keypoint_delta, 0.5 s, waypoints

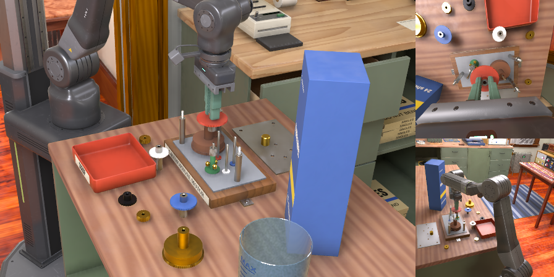R 32 686 1233, 0 100 1, -41 -1 91, 15. Base. Camera 850, 2 52 85, 100 -3 0

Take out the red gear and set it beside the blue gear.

R426524436494500512507500485 B500500500
